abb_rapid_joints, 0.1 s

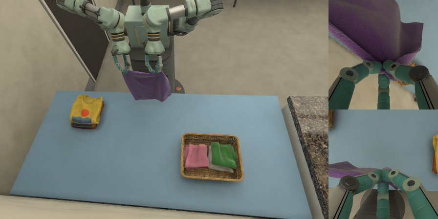R joints 147 21 -114 106 -88 80 -8, 478 -54 1159, 47 7 -88, -42 -86 -29, 0, tips 0 -7 147, 5 1 147, -9 5 148. L joints 143 28 -108 108 -98 93 -152, 476 106 1159, 47 0 -89, -84 32 -44, 4, tips 0 8 146, 5 -7 146, -12 -6 145. Torso joints 280. Base. Camera 1082 250 1835, -49 -10 -87, -9 99 -7
T_ROB_R: MoveAbsJ [146.7,21.1,-114.1,105.7,-88.5,80.3,-7.9], vmax, fine, tool0;
T_ROB_R: g_MoveTo 0.0;
T_ROB_R: Set_thumb [0.0,-7.3,147.1];
T_ROB_R: Set_index [4.5,0.9,147.4];
T_ROB_R: Set_middle [-9.2,5.1,148.5];
T_ROB_L: MoveAbsJ [142.9,27.8,-108.5,108.3,-98.4,92.9,-151.9], vmax, fine, tool0;
T_ROB_L: g_MoveTo 4.2;
T_ROB_L: Set_thumb [0.0,8.1,146.3];
T_ROB_L: Set_index [5.5,-7.1,146.4];
T_ROB_L: Set_middle [-11.9,-5.6,144.9];
Set_torso [279.8];
Set_base [0.0,0.0,0.0];

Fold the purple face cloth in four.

T_ROB_R: MoveAbsJ [147.5,22.5,-113.9,109.0,-88.0,81.0,-7.0], vmax, fine, tool0;
T_ROB_R: g_MoveTo 52.8;
T_ROB_R: Set_thumb [0.0,25.6,122.5];
T_ROB_R: Set_index [-34.4,-19.6,106.3];
T_ROB_R: Set_middle [33.1,-18.8,105.8];
T_ROB_L: MoveAbsJ [143.4,27.0,-107.7,110.8,-97.6,93.2,-154.1], vmax, fine, tool0;
T_ROB_L: g_MoveTo 38.6;
T_ROB_L: Set_thumb [0.0,-23.2,123.2];
T_ROB_L: Set_index [-28.1,16.5,110.3];
T_ROB_L: Set_middle [22.9,13.0,113.9];
Set_base [0.0,0.1,0.0];
